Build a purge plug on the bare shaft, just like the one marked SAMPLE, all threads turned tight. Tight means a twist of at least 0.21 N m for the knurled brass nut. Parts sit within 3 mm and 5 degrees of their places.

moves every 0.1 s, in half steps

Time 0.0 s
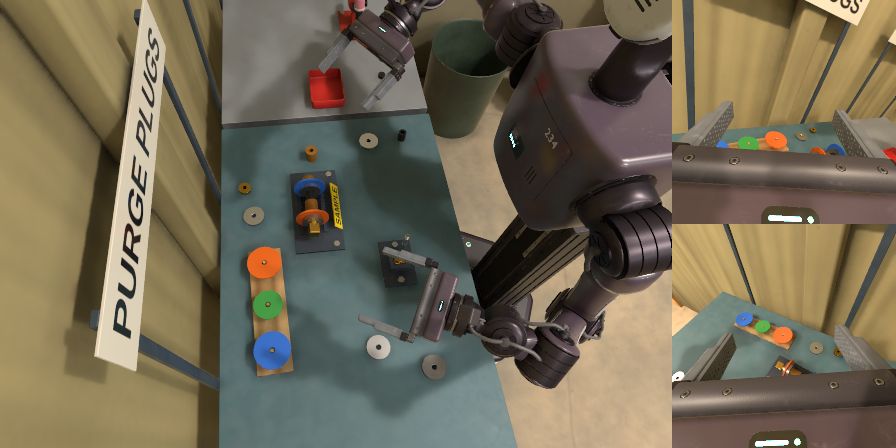C562 R508646401434550444435501576110e571642505 L521673318408507538536479591110e631719317

R502498498 L502498498
R502492498 L502492498e498494500
R502478500e500480500 L502480498e498480500
R504464500e500466500 L504464500e500466500
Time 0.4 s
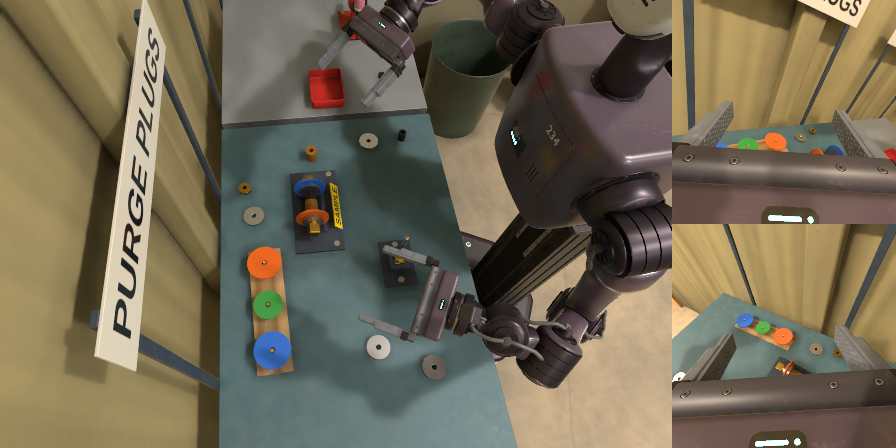C562 R508644401434550444435501576110e571640505 L521671317408507538536479591110e631718316

R504456498e498460500 L504456500e498458498
R504458498e498458500 L502458498e500458502
R502470500e500468500 L502470498e500466504
R502486500e500484500 L502486500e500484502
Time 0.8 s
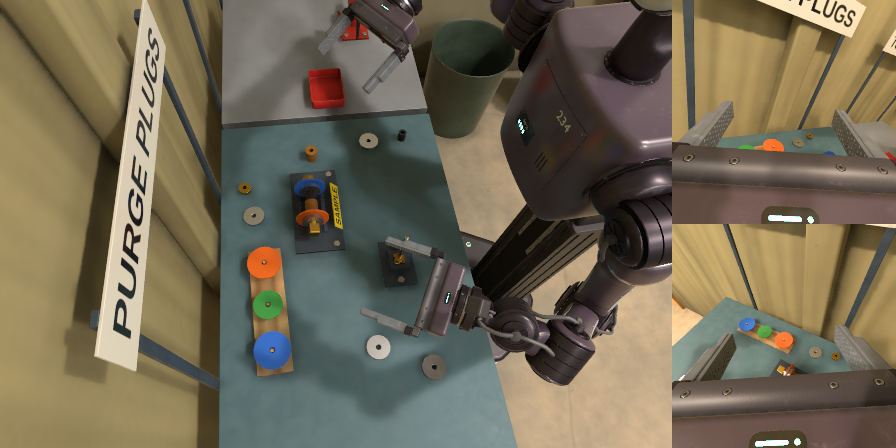C562 R508636401434550444435501576110e571631505 L521662318408507538536479591110e631709317

hold
R502498498
hold
hold
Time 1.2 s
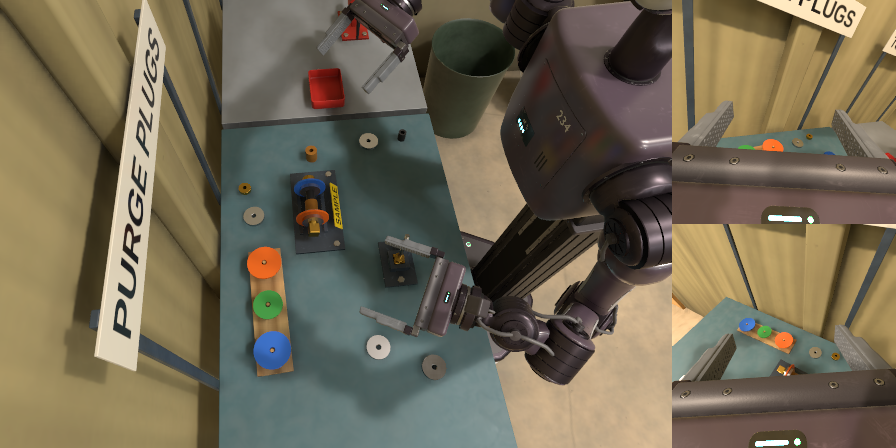C562 R508636401434550444435501576110e571631505 L521662318408507538536479591110e631709317

B499501500
B493507500
B483516500
B475523500
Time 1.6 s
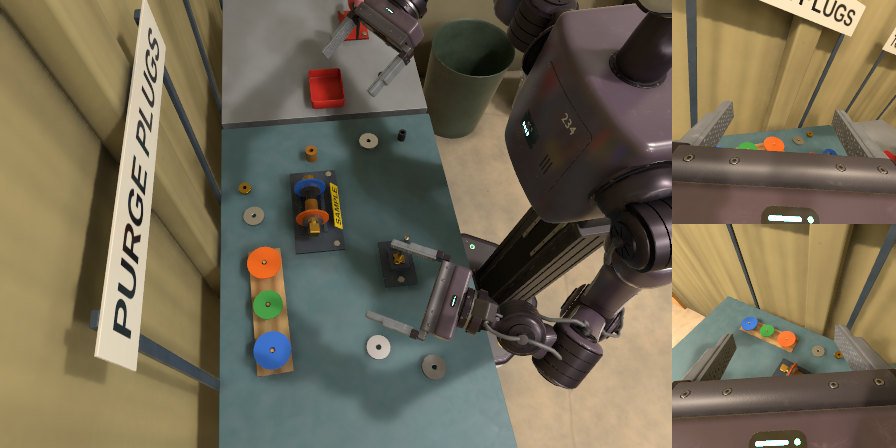C562 R512636398434550443435502576110e575631502 L525662315408508538536479591110e635709314

L515496490 B474524500
B482517500
hold
hold
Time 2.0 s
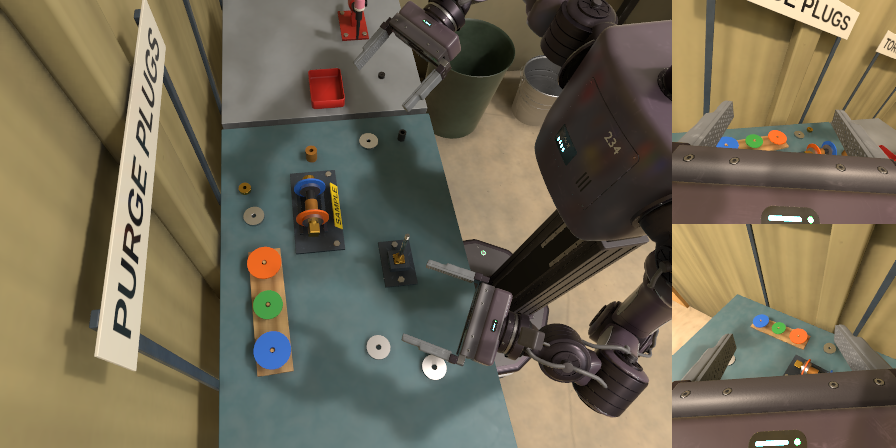C562 R523635391434550444435500576110e584631496 L536662308408506538536479591110e644709308

hold
hold
hold
hold
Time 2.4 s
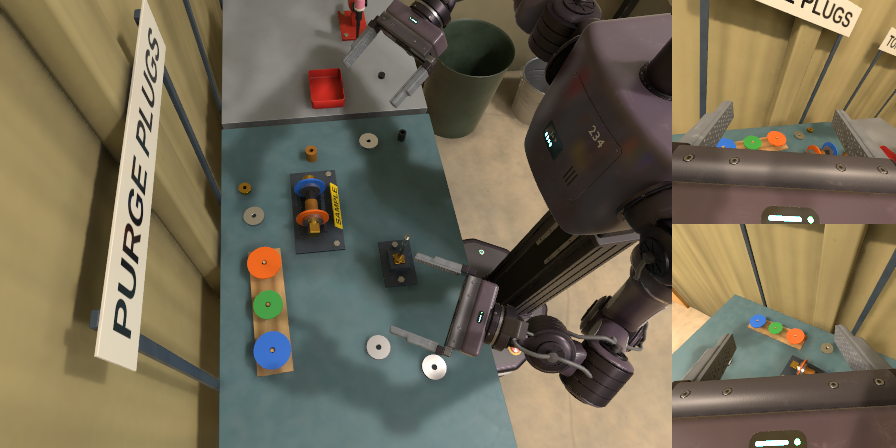C562 R520636393434550444435501576110e584631497 L533662310408507538536479591110e643709308

hold
hold
hold
hold
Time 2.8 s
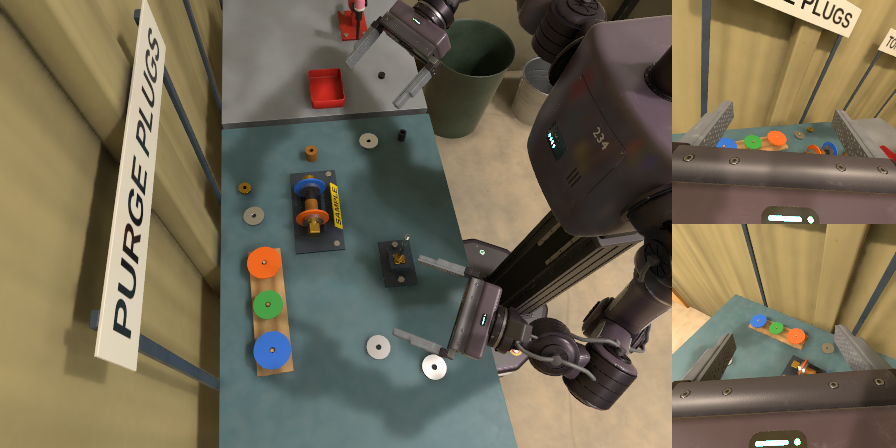C562 R520636393434550444435501576110e584631496 L533662309408507538536479591110e644709308

L507510495500496496460e469508543
L511524489499492492500e442510582
L510546481500486484500e457504576
L510564469499482476500e504498537
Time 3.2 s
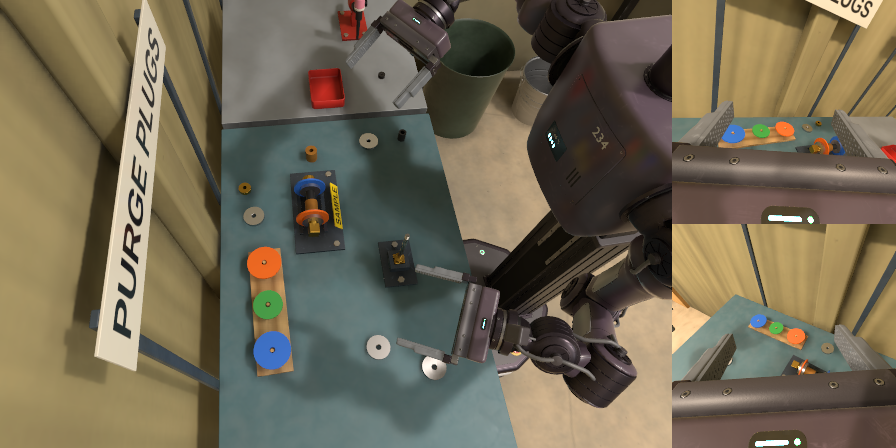C562 R521636393434550444435501576110e584631496 L535670306406515530526476594102e636710321

L509574455499478472500e545496495
L510576445499476472500e564494469
L510576445499474472500e563492461
L510576447499474470500e545490473
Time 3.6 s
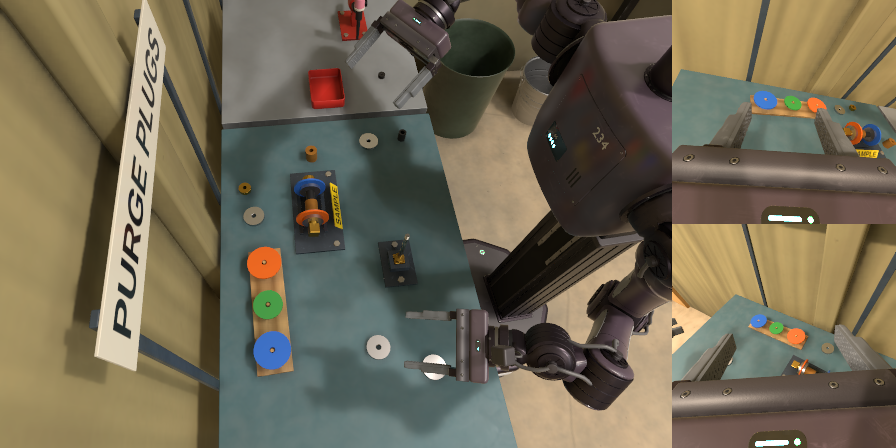C562 R521635393434550444435501576110e584631496 L536684297407533515506474596070e648708317

L513578453499476470500e525492497
L515580459499476472500e514496518
L520580468499474472500e516496536
L527580479499474472500e520492551
